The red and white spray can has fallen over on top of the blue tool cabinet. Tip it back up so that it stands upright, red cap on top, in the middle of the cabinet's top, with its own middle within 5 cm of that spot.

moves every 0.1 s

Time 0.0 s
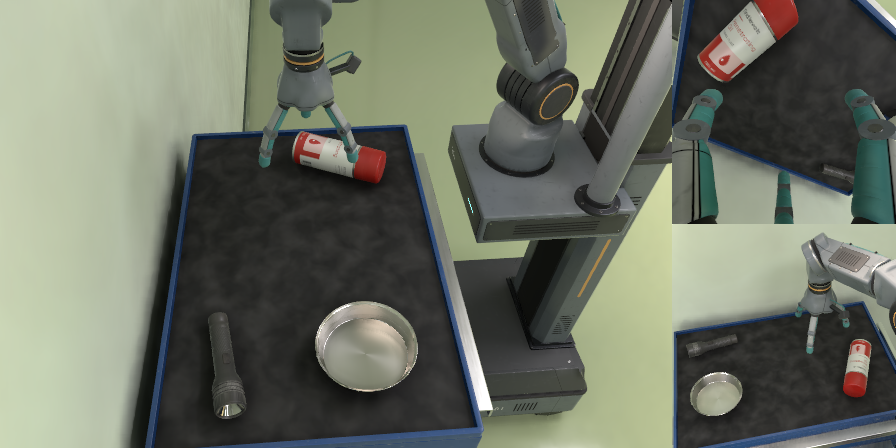C548 R488653434500600500509500400142t500418647i571541647m429541647e556578471

R500499501t500501500i499500500m501500500
R503500505500501500500t500512500i490494500m510494500
R507501512500503501500
R512504522501507502500t500510499i491495499m509495499
R516506531501511504500t500501501i497498501m503498501
R519510537501514504500t500510502i485492502m515492502
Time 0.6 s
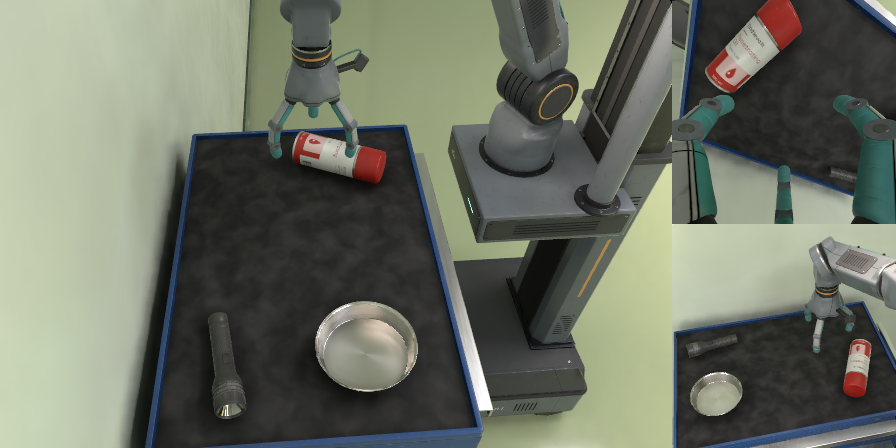C548 R490654440498600501502501400122t500431647i560534647m440534647e561576474

R521514539501515505500t500499500i499500500m501500500
R519517537501516505500t500500499
R517520534501517505500t500502500i497498500m503498500
R513521528501516505500t500500499i503502499m497502499
R510521523500515505500
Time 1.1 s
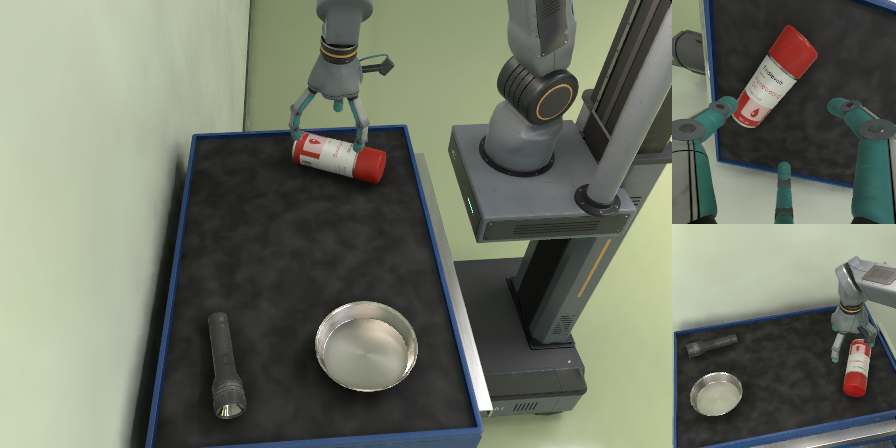C548 R497661455491600503479501402111t500435648i554531648m446531648e571571482

R506519516500513505500
R504516511500510504500
R502511506500507502500
Ri501500500m499500500
hold
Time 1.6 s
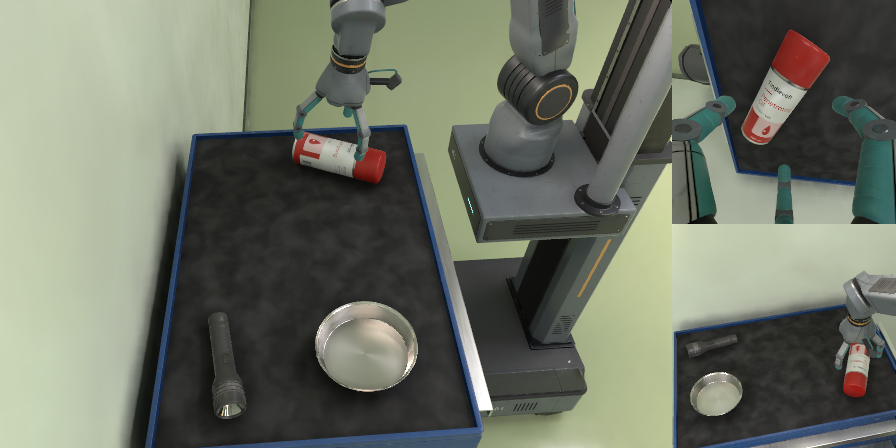C548 R499668459487599504466500406119t500432646i558534647m442534647e572570483

hold
R500499501
hold
hold
hold
R500499501
R500499502
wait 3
R500500501
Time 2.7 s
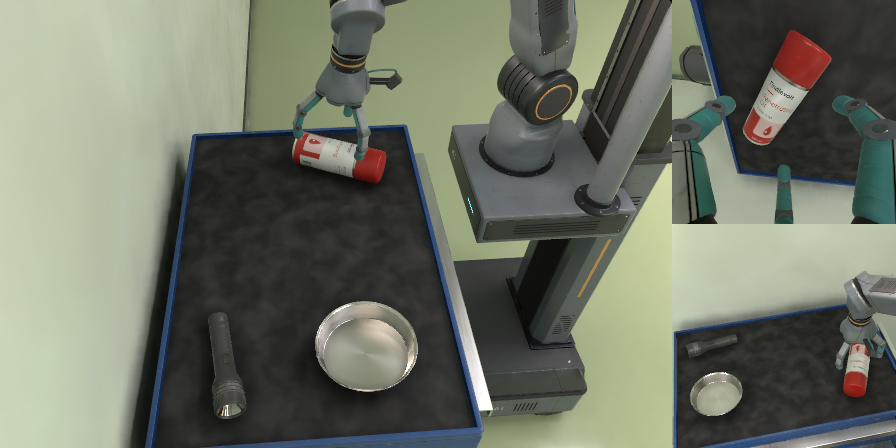C548 R499668460487599504466500406120t500432646i559534647m441534647e572570483

R499506502
R499514503
R497525504
R496532504t500506500i495497500m505497500
R496534504t500512500i490494500m510494500
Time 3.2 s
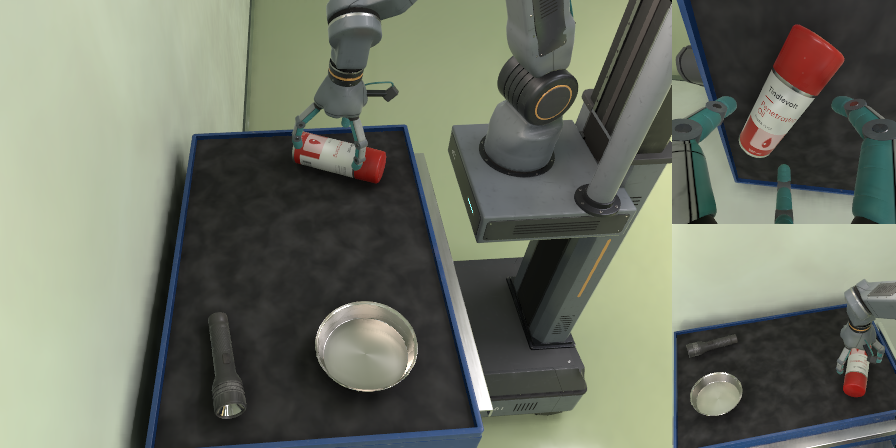C548 R498676461487599504466500406114t500435646i556533647m444533647e569571482

R496531503i490494500m510494500
R497525503t500508500i490494500m510494500
R498518502i490494500m510494500
R499511502t500504500i490494500m510494500
R500505501t500505500i490494500m510494500
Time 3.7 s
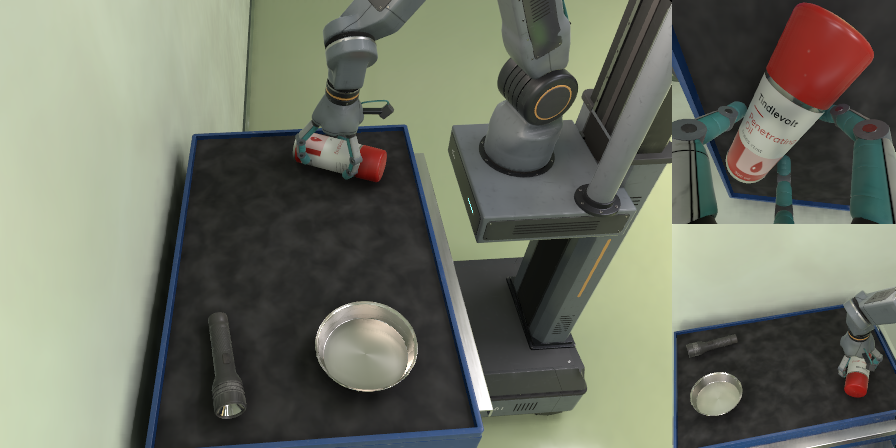C548 R497685462487599504466500406084t500445646i541524647m459524647e563574480

Rt500497500i499500500m501500500
Rt500504500i495497499m505496499
Rt500512499i489492497m511492497
Rt500516499i482489495m518489495
R500494501i485490496m515490496
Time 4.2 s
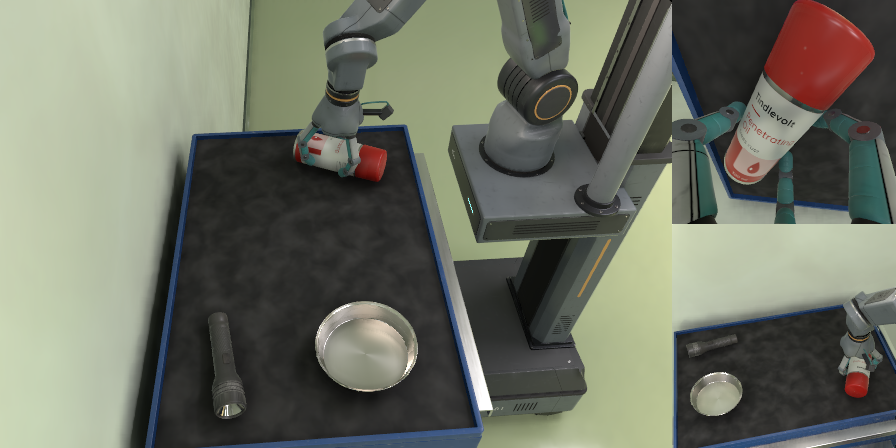C548 R497685462487599504466500406073t500445646i532521645m467522645e562574480

R500484501499500499500t500522498i485488496m515487496
R499475501497502497500t500523497i491488497m509487497
R498470500494504493500t500521497i494487497m507486497
R497470496491505489500t500521498i495486497m506486497
R495473492488506486500i495485497m505485497
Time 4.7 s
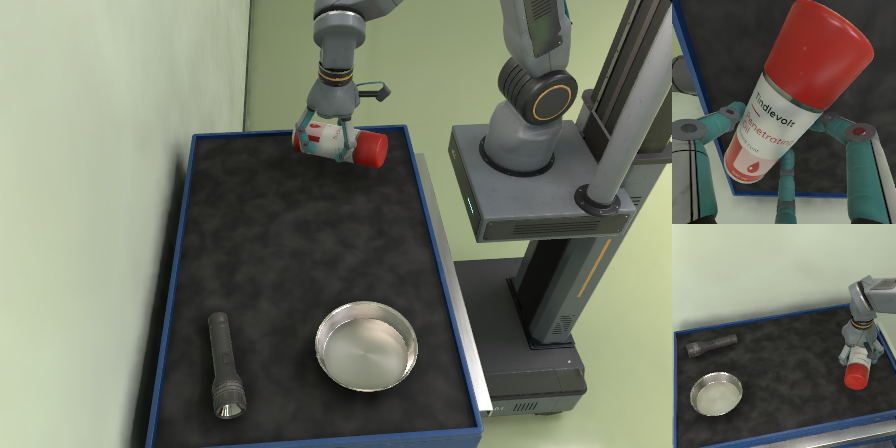C548 R496677461494600499462497407066t500445646i527521645m473521645e564573482

R494478487487506485500
R492483483486507484500i496485497m504484497
R491486478485507483500
R491487475485508483500i497485497m503485497
R490488471485508483500
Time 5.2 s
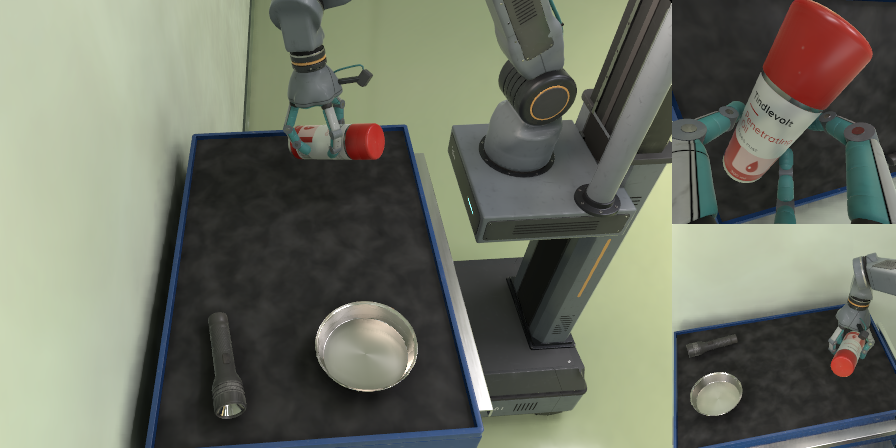C548 R494669452518596477450489414066t500444647i527519645m472519645e554577483

R490489468485508483500i499485497m503485497
R489491466485507483500
R489492465484507483500i500484497m502485497
R489493464484508482500
R490494464484508482500
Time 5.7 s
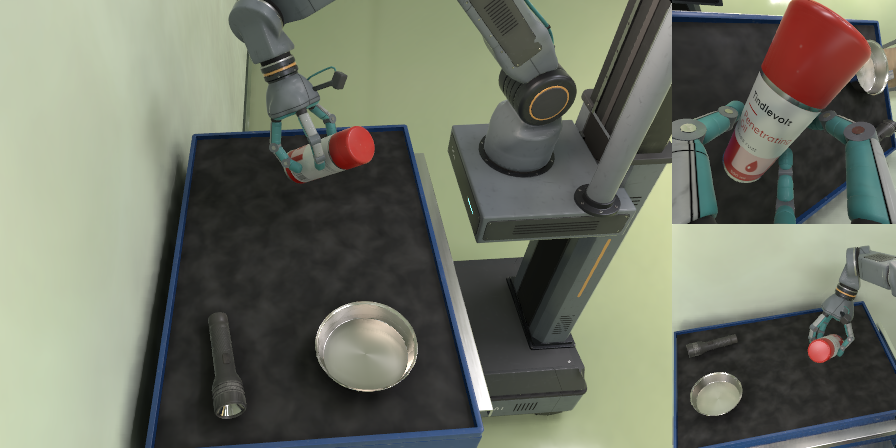C548 R490666436537581455438486423066t500443647i528518645m472519645e540586481

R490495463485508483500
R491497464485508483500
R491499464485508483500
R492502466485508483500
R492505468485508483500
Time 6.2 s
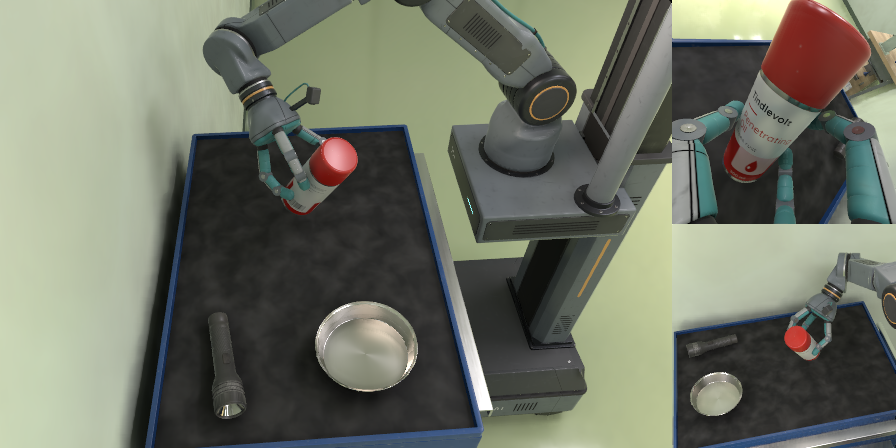C548 R486665420549559436426488433066t500443647i528518645m472518645e528598477

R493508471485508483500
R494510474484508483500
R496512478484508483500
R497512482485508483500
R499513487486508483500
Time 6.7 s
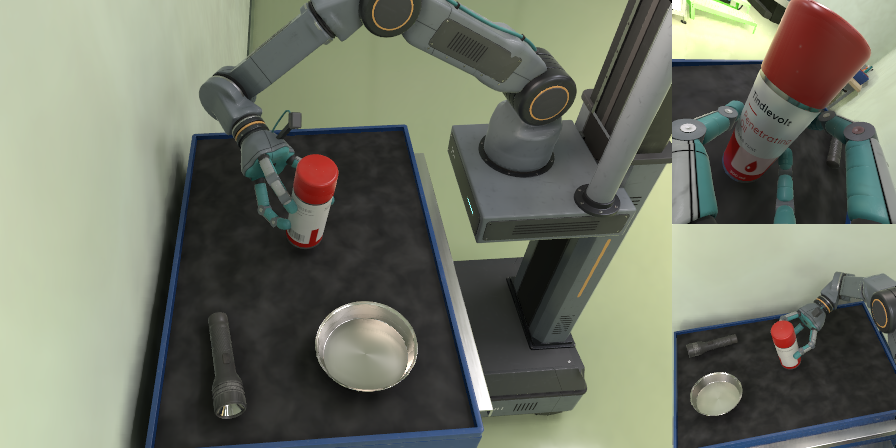C548 R484669409552531420417495444066t500443647i527518645m472518645e519610475

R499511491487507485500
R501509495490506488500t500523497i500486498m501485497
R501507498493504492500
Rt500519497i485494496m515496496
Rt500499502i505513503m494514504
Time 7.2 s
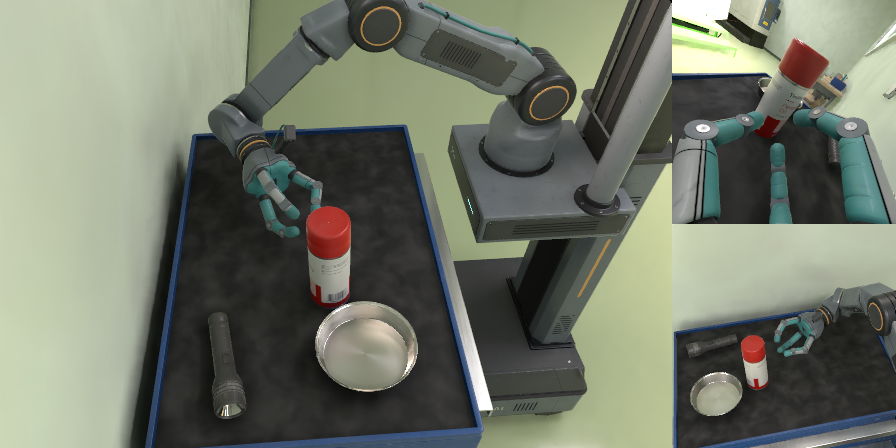C548 R484672407550514414413501450036t500467644i522507642m479507642e515616475

hold
hold
hold
R501499499t500498500i503502500m497502500
R502499497t500486500i512507500m488507500
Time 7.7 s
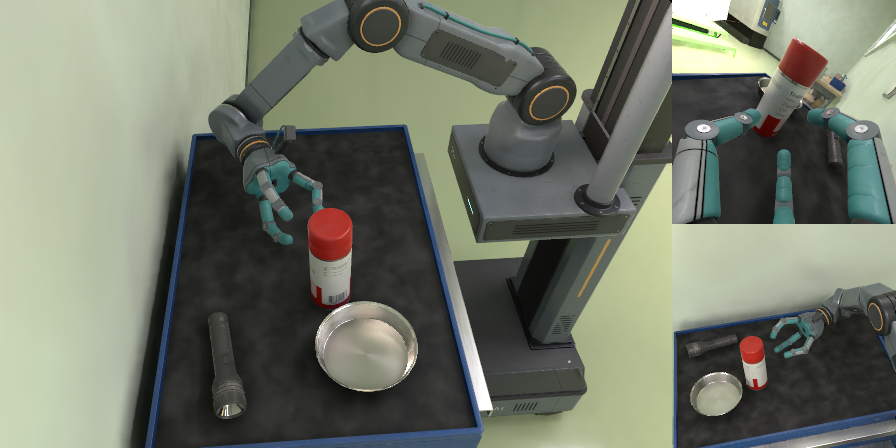C548 R484672407550514414413501450062t500461646i534520646m466520647e515617475

R503500496t500474500i522513500m478513500
R503500495t500476500i523513500m477513500
R503500495t500483500i516509500
R503499495
R503499495
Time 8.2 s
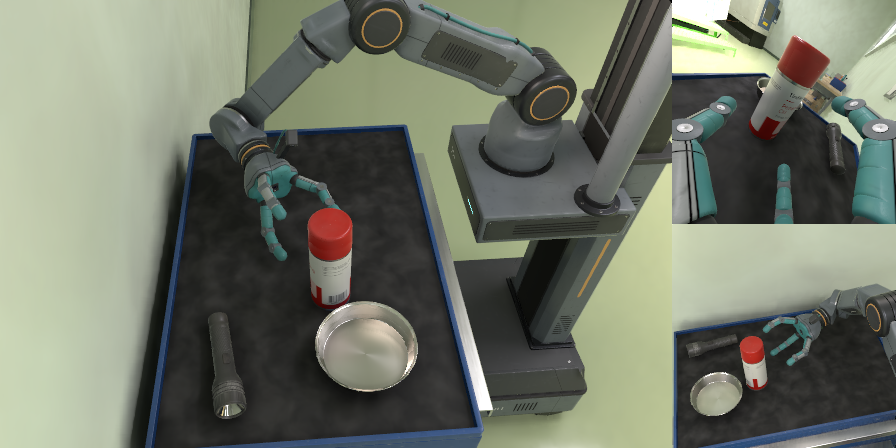C548 R485673405550514414413501450118t500433647i558534647m442533647e515617473

R503499495
R502500495
R502500495
R503500495
R503500495
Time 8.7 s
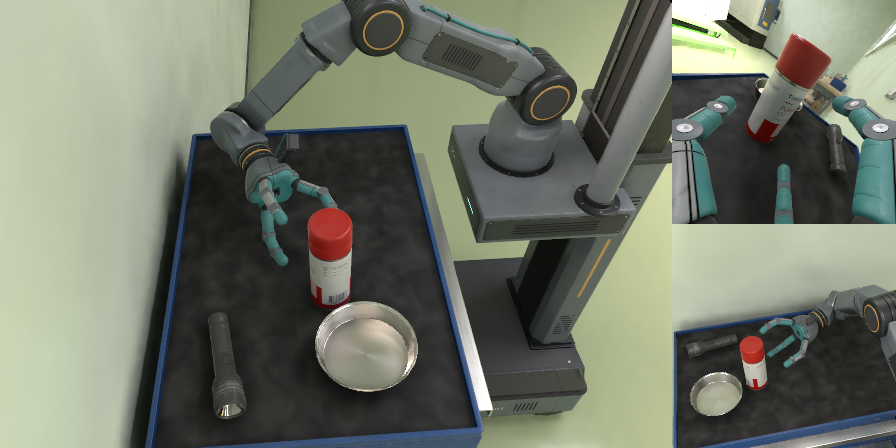C548 R486673402550514414413501450119t500432647i558534647m442533647e515617472

R503499496
R502499496
R503499496500500501500
R503500495
hold
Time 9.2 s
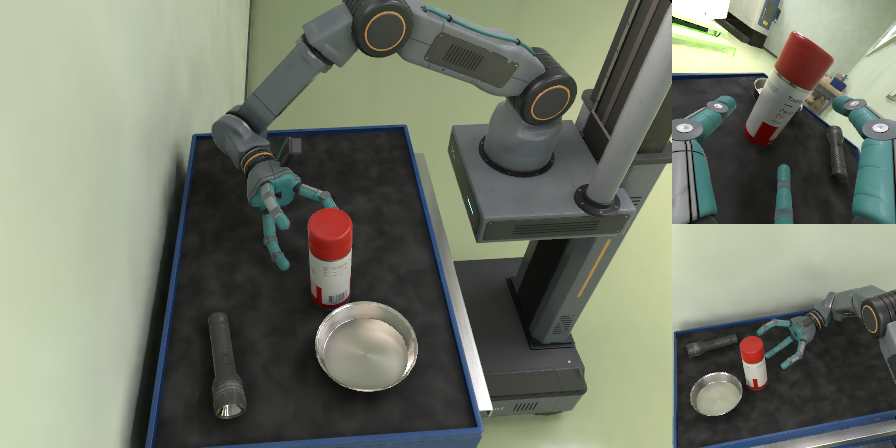C548 R486673400550514414413500450119t500432647i558534647m442533647e516616471

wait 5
R501498501
hold
hold
hold
R505500494
R509501488
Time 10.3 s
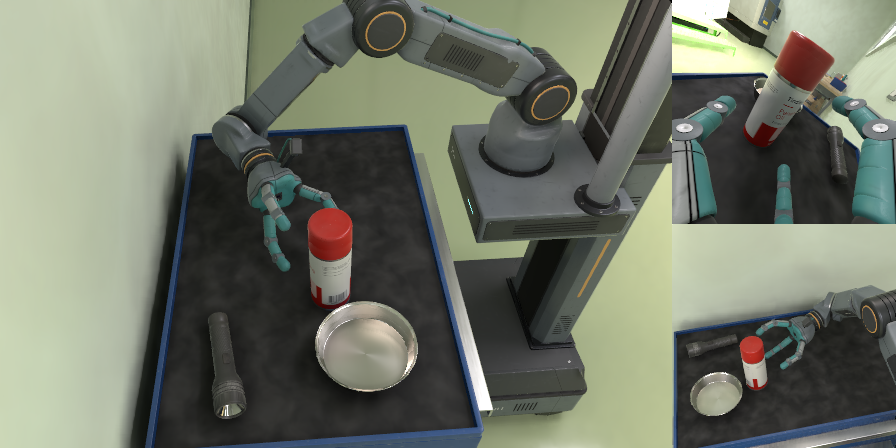C548 R487673399550514414413500450119t500432647i558534647m442533647e516616470

R514502478
R517503473
R517504472
R516503474t500508500i495497500m505497500
R513502480t500514500i490494500m510494500
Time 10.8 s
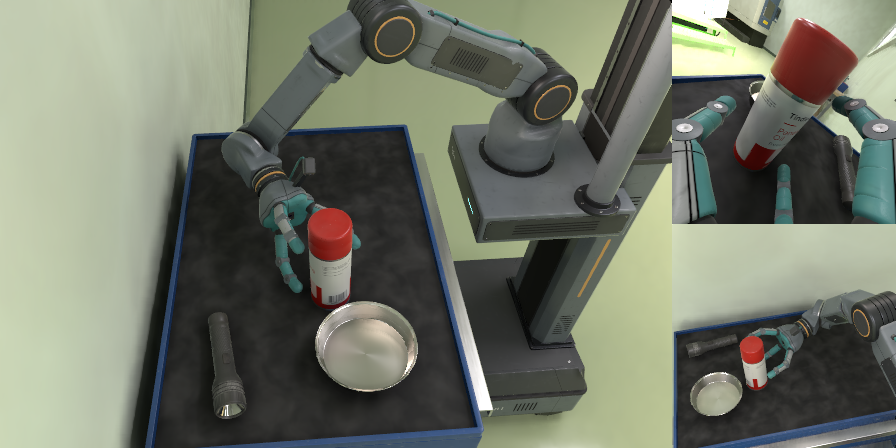C548 R493675389550514414414500450117t500434647i558533647m442533647e518615464

R510501485i490494500m510494500
Ri490494500m510494500
R503500496i490494500m510494500
Rt500502500i490494500m510494500
R501499501t500505500i490494500m498501500
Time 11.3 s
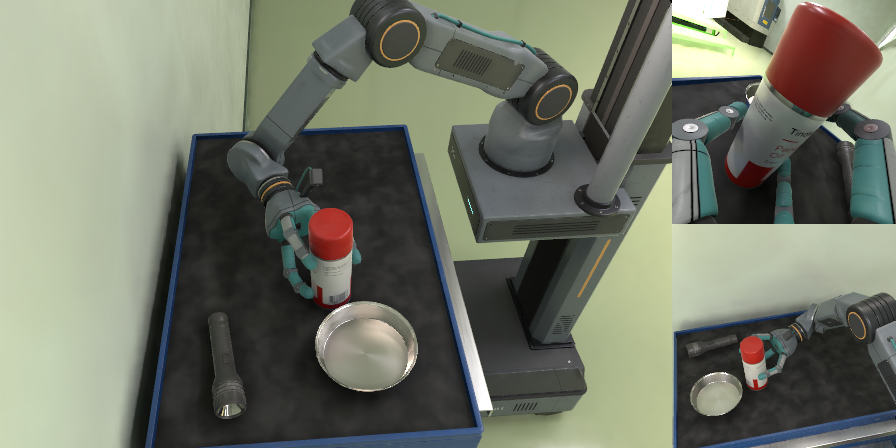C548 R495676385550514414413500450085t500446647i542524647m457525647e520615461

Rt500497500i498499500m500499500
Rt500503500i494497499m508495499
R501499501t500509499i488492497m519489496
R501498501t500515498i482489495m521488495
R500494504t500515499m513490497
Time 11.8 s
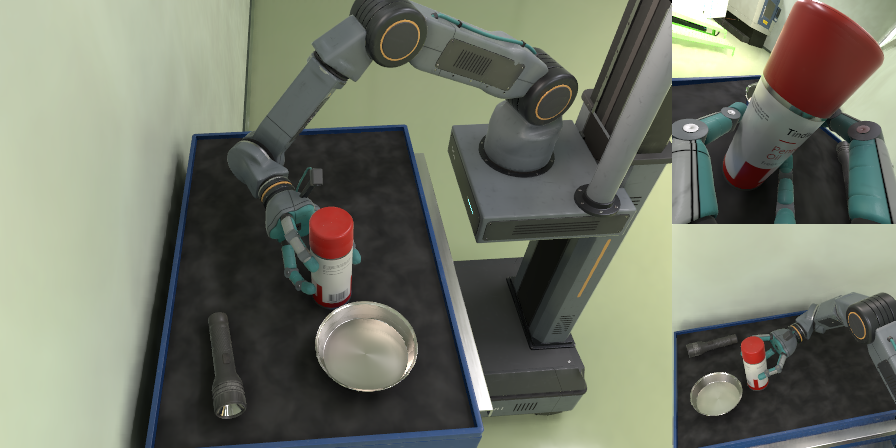C548 R495676385550514414413500450070t500447647i531521645m468522645e520615461

R498489508t500522497i486487496m511487497
R495485516t500523497i490487497m508486498
R490484524t500521497i494485497m507486497
R486486533t500520497i497484497m507485497
R484491538m506484496
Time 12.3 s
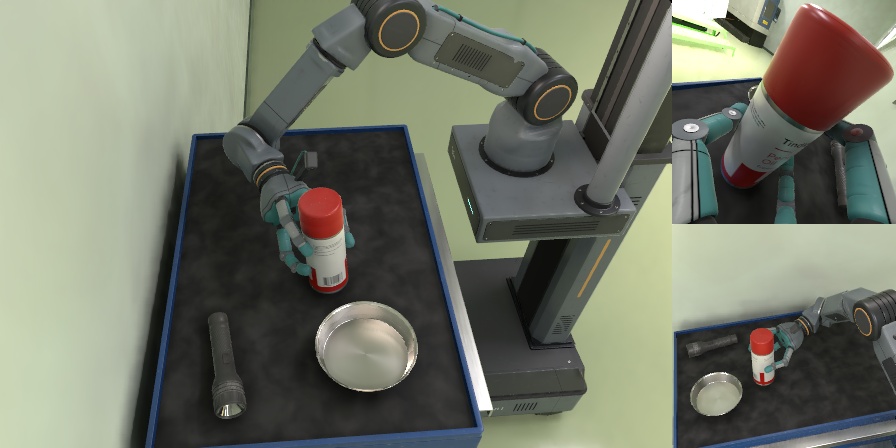C548 R492671392549515414413500450064t500448646i525520645m471521645e519613466

R484495539
R485499536i498484497m505484497
R488502529
R492504521i499483497m504485497
R495503513
